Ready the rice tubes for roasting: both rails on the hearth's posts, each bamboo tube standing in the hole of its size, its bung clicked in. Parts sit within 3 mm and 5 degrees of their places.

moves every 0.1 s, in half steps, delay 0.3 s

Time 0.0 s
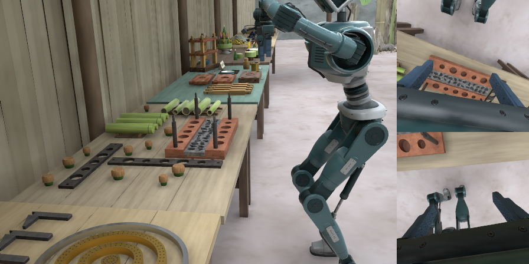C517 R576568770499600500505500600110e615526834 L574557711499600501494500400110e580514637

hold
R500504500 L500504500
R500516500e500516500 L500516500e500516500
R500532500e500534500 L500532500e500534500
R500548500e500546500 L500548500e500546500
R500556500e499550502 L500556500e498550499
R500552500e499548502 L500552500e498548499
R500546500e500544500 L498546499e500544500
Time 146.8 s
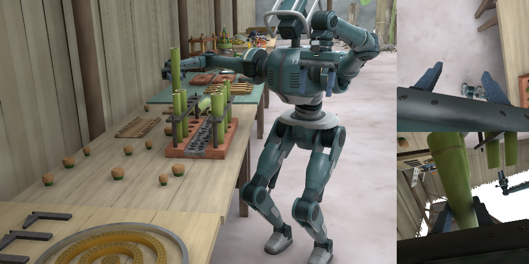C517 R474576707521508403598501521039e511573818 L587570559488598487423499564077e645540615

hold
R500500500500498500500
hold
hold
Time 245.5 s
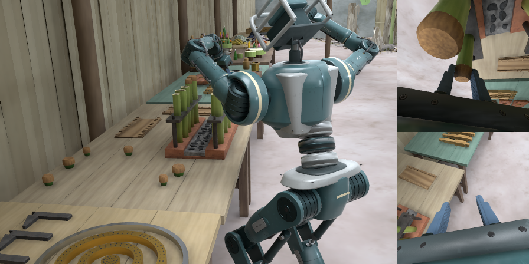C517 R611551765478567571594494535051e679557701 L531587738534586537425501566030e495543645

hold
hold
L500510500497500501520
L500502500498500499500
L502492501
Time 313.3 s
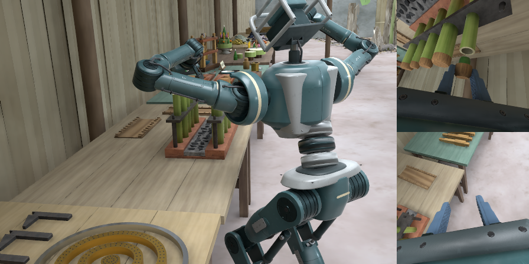C517 R610551766478568570594494535051e679556701 L473576672461570560416500445030e458550575

L497536501
L498536499
L500538500498500499500
L502540501495500497500
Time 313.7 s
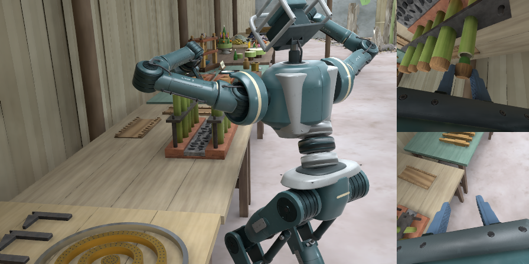C517 R610551766478568570594494535051e679556701 L473580672461570559416499445030e458551575

L500546500494500495500
L501560498490500493500
L499560497
L499556497
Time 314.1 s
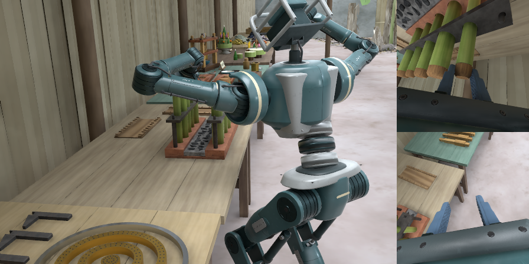C517 R611551765478567570594494535051e679556701 L473585673460570560416499445030e457553575

L496546498e500500504
L496534498488500492500
L498532499
L498530499
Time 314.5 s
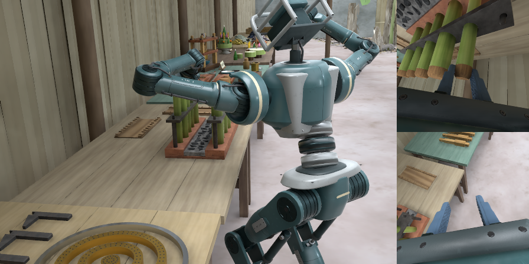C517 R611551765478567571594494535051e679556701 L473585673460568561416499446030e457554575

hold
hold
L498516499495500497520
L500504500498500499500
L499500502500500500500
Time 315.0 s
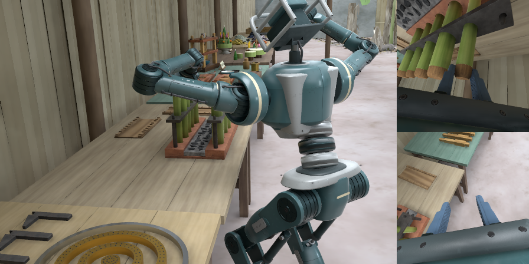C517 R611551765478567570594494535051e679557701 L473585673461569560416500446030e457553575

L499496502
hold
hold
hold
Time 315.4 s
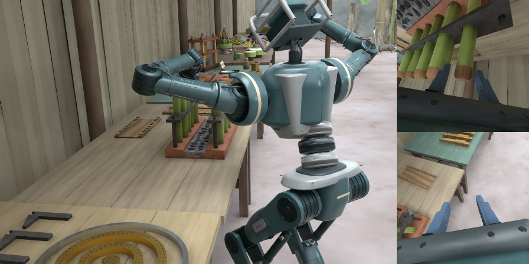C517 R610551766478568570594494535051e679557701 L473586673461569560416500446050e457554574

hold
hold
hold
hold
